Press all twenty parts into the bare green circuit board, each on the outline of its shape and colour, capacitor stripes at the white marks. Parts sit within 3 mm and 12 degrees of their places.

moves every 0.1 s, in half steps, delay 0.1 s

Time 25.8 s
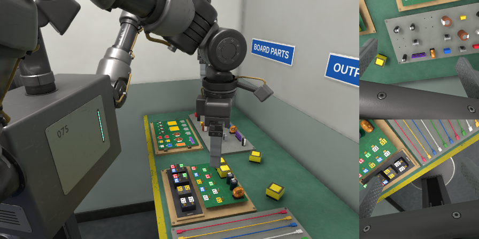C524 R523570361500600500480500402110e467481323 L529563495500600500520500598110e465489501

hold
R500496500 L500496500
R500488500e500488500 L500488500e500488500
R500478500e500476500 L498478500e500476502
R498466500e502464500 L498466500e500464502
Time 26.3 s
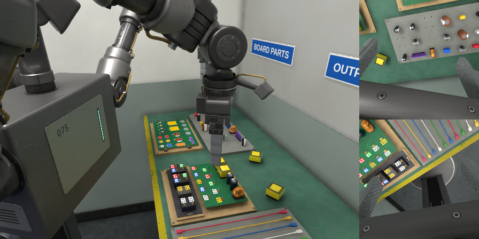C524 R523568361500600500480500402110e467480323 L529561495500600500520500598110e465489501

R498456500e500458500 L498456500e500458500
R498446500e496454499 L500446498e499452496
R500446498e496454501 L500444498e499452494
R500452498e498456502 L500450500e501454496
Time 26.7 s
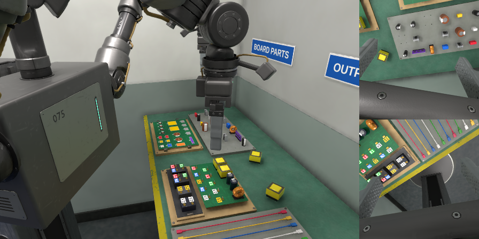C524 R523558361500600500480500402110e466472323 L529552494500600500520500598110e465480500

R500456500e500458500 L500456500e500456498
R500460500e500458500 L500460500e500458500
R500458500e500458500 L500458500e500458500
R500460500e502460500 L500460500e500460502
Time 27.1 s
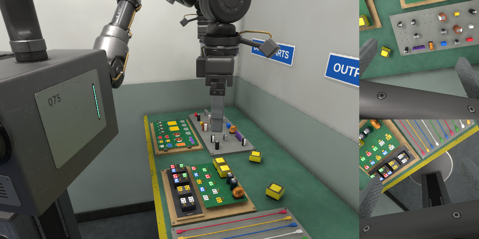C524 R523549361500600500480500402110e466463323 L529542495500600500520500598110e465471500

R500458500e500458500 L500458500e500458500
R500460500e500458500 L500460500e500458502
R498458500e500456500 L500458500e500458502
R498458500e500456498 L498458500e500458502
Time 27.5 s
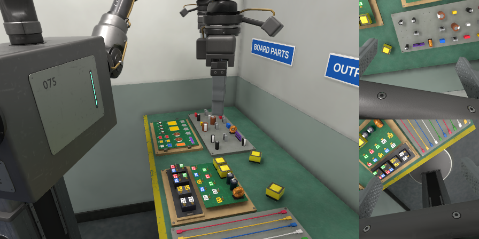C524 R523541361500600500480500402110e466454323 L529534495500600500520500598110e465462500

R500454498e500456500 L498454500e500456500
R500458498e500458500 L500456500e500458500
R500458500e500458500 L500458498e500458500
R500460500e500458500 L500460498e500458500
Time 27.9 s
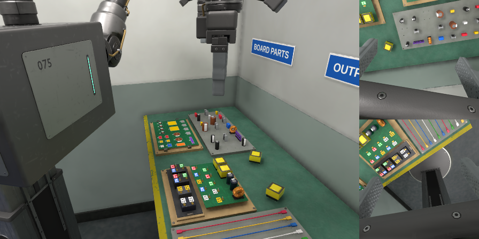C524 R523531361500600500480500402110e466445323 L529525495500600500520500598110e465453500

R500458500e500456500 L500458500e500456500
R500462500e502458498 L500460500e502460502
R498468500e506460499 L498468500e501462506
R498478500e504472499 L498480500e501474506
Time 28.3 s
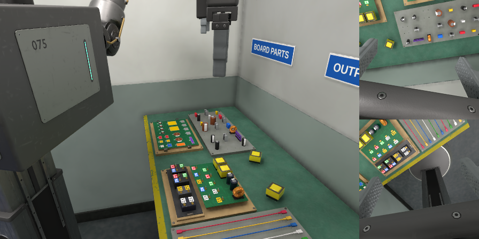C524 R523523361500600500480500402110e466436323 L529516495500600500520500598110e465444500

L500490500
hold
hold
hold
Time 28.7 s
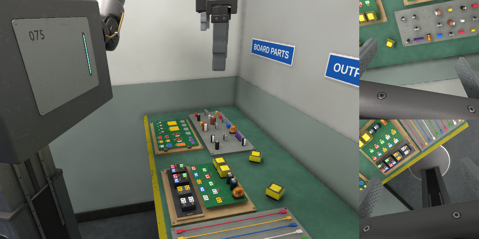C524 R523522361500600500480500402110e467433323 L529515495500600500520500598110e465441501

hold
L496508501500504500500
L491522504500508500500
L484544509500516500500
L479564514500526500500
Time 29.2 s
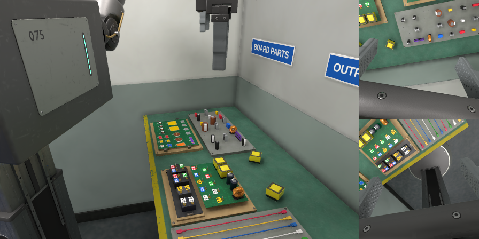C524 R523521361500600500480500402110e467433323 L528517495500600500523500597110e465442502

L472584519500538500500
L465598519500548500500
L463602519500558500500
L463602521500564500500
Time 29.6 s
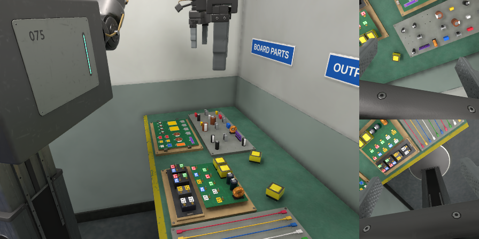C524 R523521361500600500480500402110e467433322 L523533498500600500547500588110e462451512

L463604521500572500500
L463604519500576500500
L463604519500578500500
L463604521500578500500
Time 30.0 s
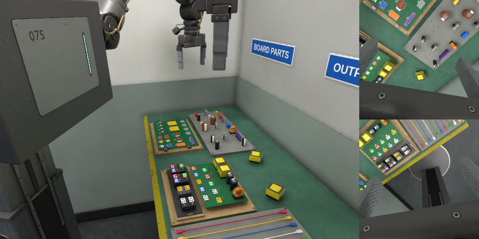C524 R523521361500600500480500402110e467433322 L515555502500600500583500555110e460464522

L463602521500576500500
L463602521500570500500
L465604519500564498500
L467604520502556498500
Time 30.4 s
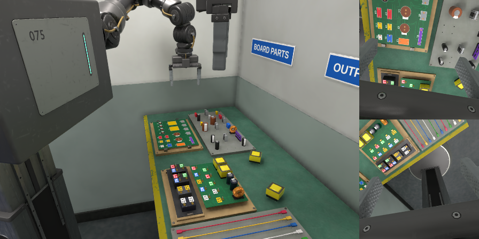C524 R523521361500600500480500402110e467433322 L507577507500600499600500504110e459477529

L470606518502548500500
L472606515500540500500
L479602512500524500500
L484596509
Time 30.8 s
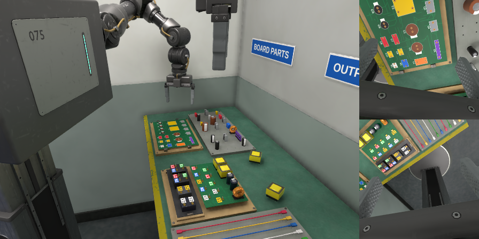C524 R523521361500600500480500402110e467433322 L501599510500600500595500469110e461489532

L491582504
L495564503
L498542502
L500524500
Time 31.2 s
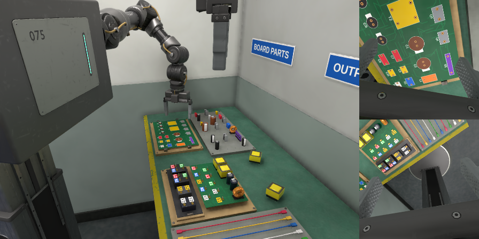C524 R523521361500600500480500402110e467433322 L499617512499600500594500465110e464502534

L500510498
hold
hold
hold
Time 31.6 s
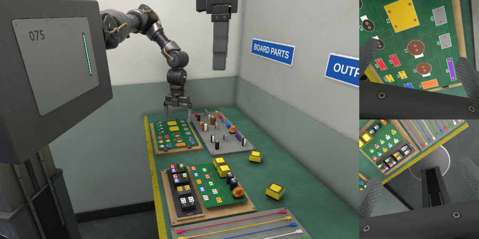C524 R523521361500600500480500402110e467433323 L499620512500600500594500465110e464505534

L506498509500498500460
L514498521500494500460
L530500541500486498460
L545500558500478500460
L555500570500470500460
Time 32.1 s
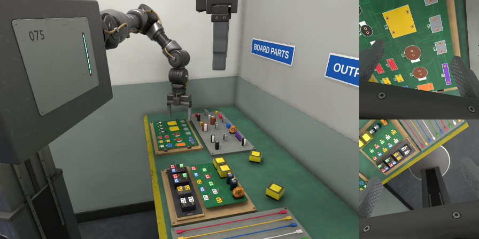C524 R523521361500600500480500402110e467433323 L502620516500600500595500470085e464505534

L559500573500462500460
L557502573500460500500
L555502572502460498500
L558506575502464498500
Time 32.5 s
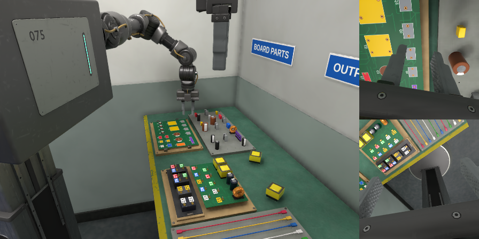C524 R523521361500600500480500402110e467433322 L513621531500600499600500494031e466512534

L558512575502468500500
L548524563500478500500
L536530546500488500500
L521528527502494500500
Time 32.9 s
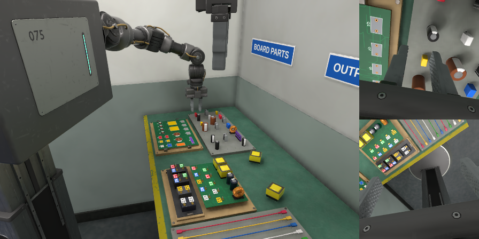C524 R523521361500600500480500402110e467433322 L524623546500600499599500517031e472528531

L508520510
L502512502
hold
hold
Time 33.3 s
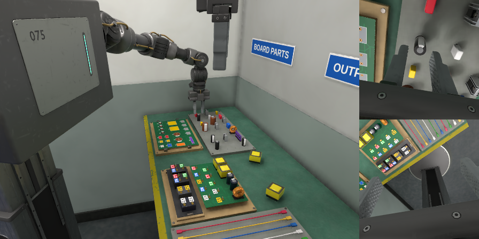C524 R523521361500600500480500402110e467433323 L527628550500600500598500520031e476534528

hold
L502506500
L502514500500502500500
L502522500
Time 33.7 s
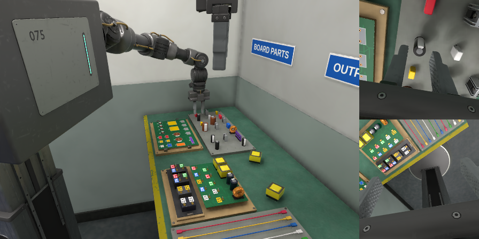C524 R523521361500600500480500402110e467433323 L527629550500600500598500520031e477535527

L500526500
L500524500
L500522500
L500514500
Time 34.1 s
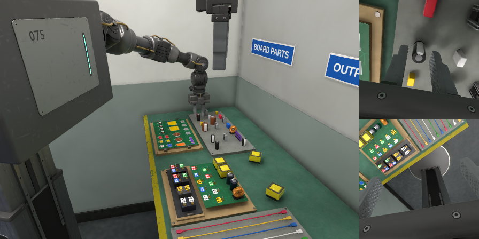C524 R523521361500600500480500402110e467433323 L527633550500600500598500519031e478538526

L500508500
hold
hold
hold
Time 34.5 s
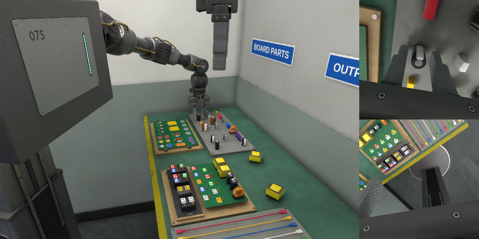C524 R523521361500600500480500402110e467433323 L527636550500600500598500519031e479540525

L500500498500500500469
hold
hold
hold
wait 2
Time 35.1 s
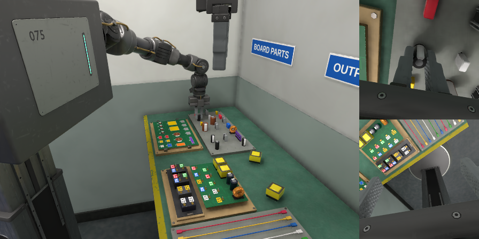C524 R523521361500600500480500402110e467433323 L527636550500600500598500519017e479540525

L500492500
L498482500
L484472499
L460466496
L433468490500500498500
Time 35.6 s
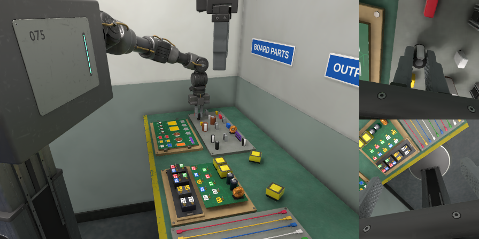C524 R523521361500600500480500402110e467433323 L526633550500600500598500519016e477537526

L407478483
L391490476
Re502500500 L385496472e484382509
L387498473e492408500
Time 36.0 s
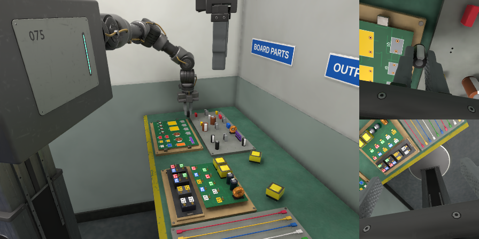C524 R523521361500600500480500402110e467433323 L509628547501600501598499519016e466516534

L386498477
L393500482
L406498483
L421500486
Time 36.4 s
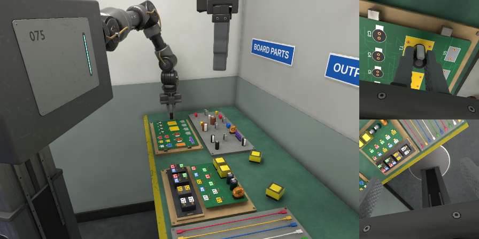C524 R523521361500600500480500402110e467433322 L487628541501600501598499519016e464500533

L441500488
L465506493500500502500
L484512497
L496514499
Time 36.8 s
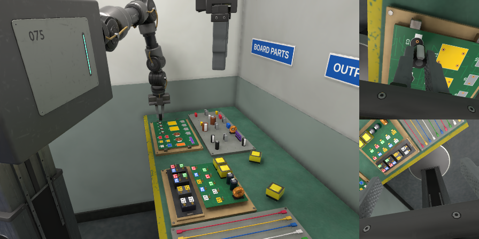C524 R523521361500600500480500402110e467433322 L474629539500600500598499519016e464497533

L500508502
hold
L500500498
hold
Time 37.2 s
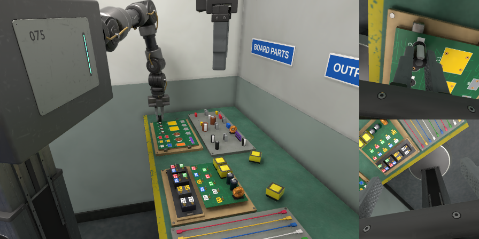C524 R523521361500600500480500402110e467433322 L473631539500600500598500519016e464499534

hold
L500502498
L500506498
L500510498
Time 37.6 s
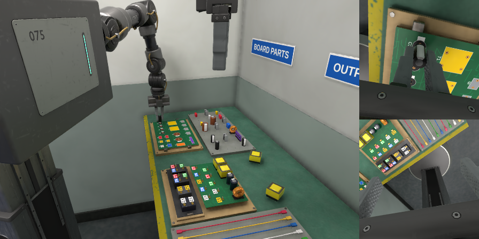C524 R523521361500600500480500402110e467433322 L473631539500600500598500519016e464499534

L500516500
L500522500
L500528500
R502500502 L500532500
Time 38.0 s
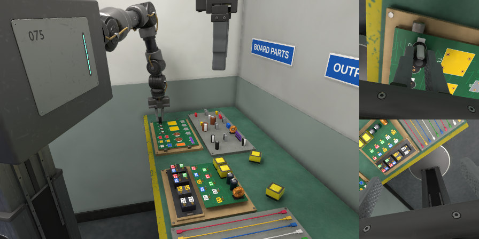C524 R523521361500600500480500402110e467433322 L473633538500600500598500519016e463501534

L500532500
hold
L500524500
L500510500
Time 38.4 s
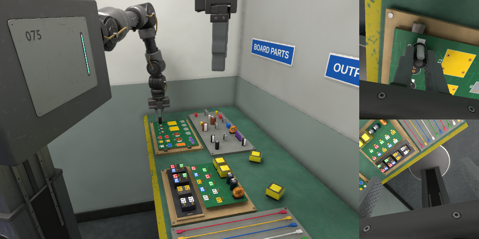C524 R522521360500600500480500402110e467433322 L473633538500600501598500519016e463502534

L500502500
hold
hold
hold
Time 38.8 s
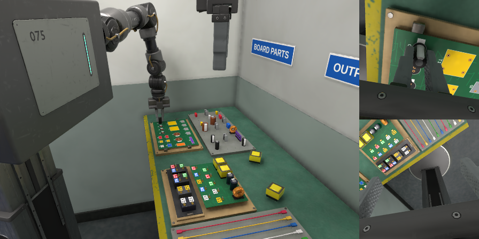C524 R523521361500600500480500402110e467433322 L473633538500600500598500519016e464501534

hold
L500502500500500500510
hold
hold
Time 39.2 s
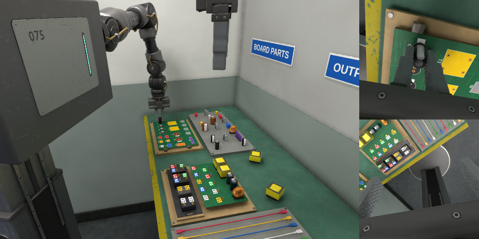C524 R523521361500600500480500402110e467433322 L473633538500600500598500519016e464501534

hold
hold
hold
L500494498
L500484498
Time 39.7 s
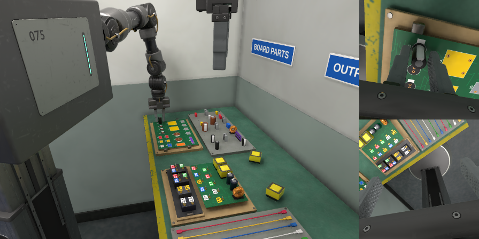C524 R523521361500600500480500402110e467433322 L473634538500600500598500519026e464502534

L502466498
L505448497500502500500
L520444482500520500505
L544458462500546500500
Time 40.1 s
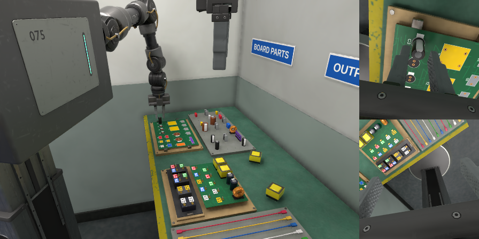C524 R523521361500600500480500402110e467433322 L474627538500600500598500519026e464495533

L568476447500570500500
L578492440500586500500
L578500440500594500500
L570500445500596500500
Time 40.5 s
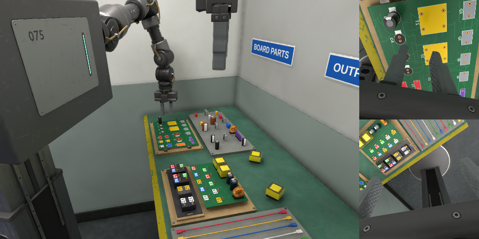C524 R523521361500600500480500402110e467433322 L486621529500600501596500474031e466492532

L563500450500598500500
L559500453500600500500
L558500455500600500500
L555500458500598500500
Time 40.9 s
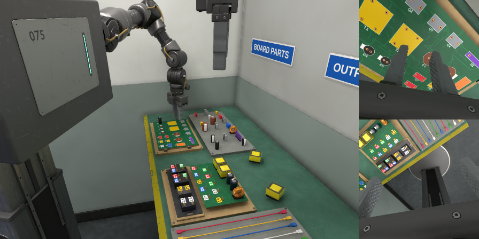C524 R523521361500600500480500402110e467433322 L500621518500600500556500417031e468500533

L556500456500600500500
L554500458500600500500
L554500456500598500500
L556500454500596500500
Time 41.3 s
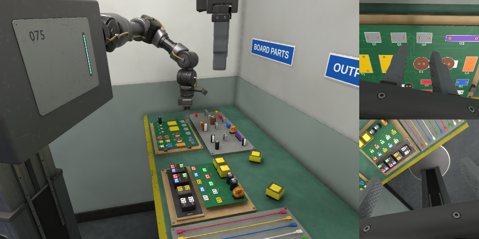C524 R523521361500600500480500402110e467433322 L512621510500600500489500401031e466518533

L559500453500594500500e542590466
L561500449502590500500e559556463
L566500448502586500500e571530461
L568502448502578500500e573514462
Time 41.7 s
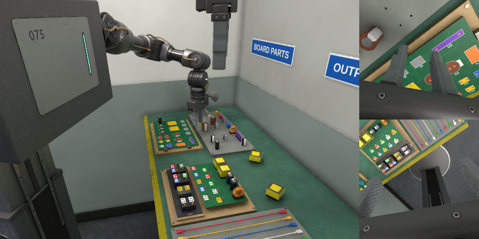C524 R523521361500600500480500402110e467433322 L524621500500600500429500429031e473538528

L565508450500570500500e572510459
L551520461500554500500e552512466
L534530474500538498500e533508476
L515530487500520498500e517506487
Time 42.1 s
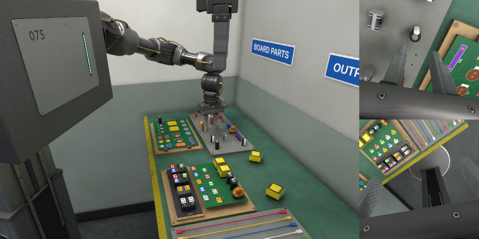C524 R523521361500600500480500402110e467433322 L537623490500600500404500472031e488541520

L505520495e507502495
L500510500
hold
hold
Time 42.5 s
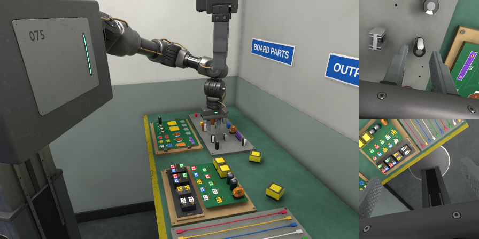C524 R523521361500600500480500402110e467433322 L539628489500600500402500481031e490542518

hold
L498506500
L498514502
L498522502e505498497
L500526500
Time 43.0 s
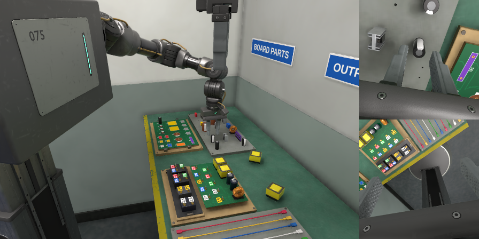C524 R523521361500600500480500402110e467433322 L539629489500600500402500481031e490542518

L500524500500498500500
L500520500
L500512500
L500508498500500500468
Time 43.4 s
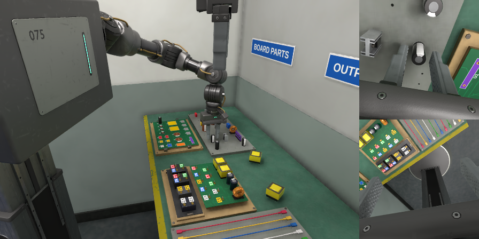C524 R523521361500600500480500402110e467433322 L539634489500600500402500480031e491543517

hold
hold
hold
L498498500
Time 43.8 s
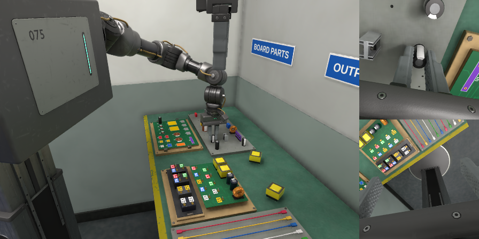C524 R523521361500600500480500402110e467433322 L539636489500600500402500480017e491544516

L498488500
L495476503500498500500
L479464514500486500500
L458456528500468500500
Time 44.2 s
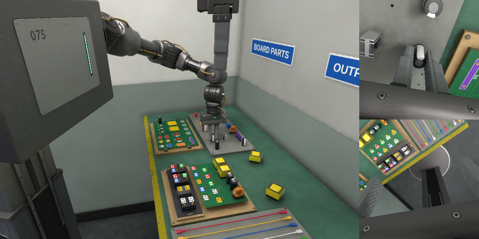C524 R524521361500600500480500402110e467433322 L539633489500600500402500478016e491543517

L434470542500440500500
L420488551500416500500
L423498550498402500500
L429500547498398500500
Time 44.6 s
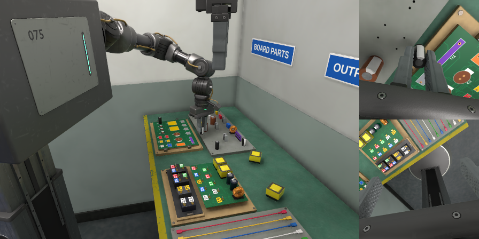C524 R523521361500600500480500402110e467433322 L525628498500600500423501436016e480534526

L437500540500398500500
L439500537500398502500
L444498535500398500500
L446500536500396500500
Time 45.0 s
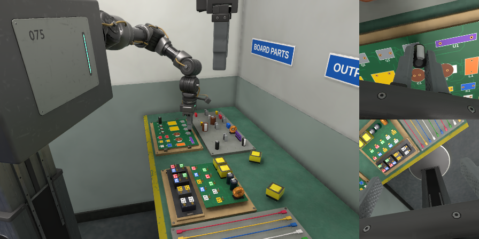C524 R523521361500600500480500402110e467433322 L512628506500600500485500401016e470524532

L446500534500396500500
L446500536500396500500
L446498536500398500500
L443498537500398500500
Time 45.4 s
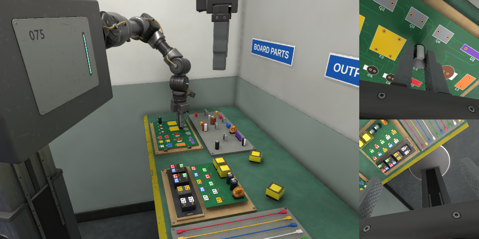C524 R523521361500600500480500402110e467433322 L500628513500600500556500417016e465514534

L437500540500396500500
L432500543498400500500
L429500547500408500500e475460503
L432498545500418500500e477468501
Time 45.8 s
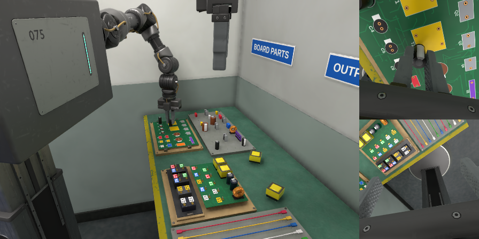C524 R523521361500600500480500402110e467433322 L487628522500600500597500475016e461504535

L441500539500434500500
L453502531500452500500
L474508517500474500500
L491514504
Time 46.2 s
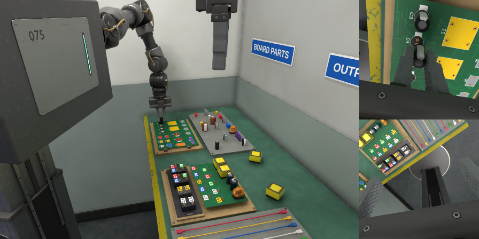C524 R523521361500600500480500402110e467433322 L476629529501600500598499518016e458499535

L500512498
hold
hold
hold
hold
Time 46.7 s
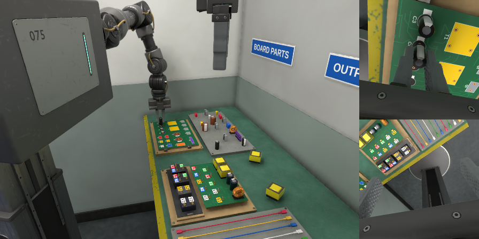C524 R523521361500600500480500402110e467433322 L475631529500600500598500519016e458500535

L500502500500498500500
L500504500500496500500
L500508500
L498512498500498500500
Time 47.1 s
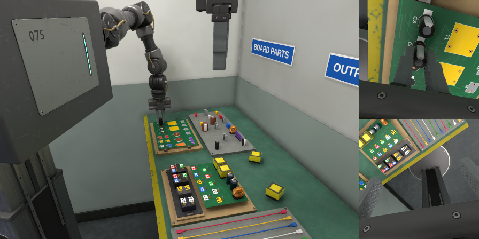C524 R523521361500600500480500402110e467433322 L475631529500600500598500520016e458501535

L498520498
L498528498
L500534498
L500538498
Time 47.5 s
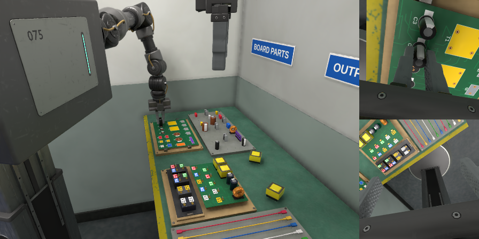C524 R523521360500600500480500402110e467433322 L475632529501600501598499521016e459502535

L500536500
L500532500
L500520500
L500506500
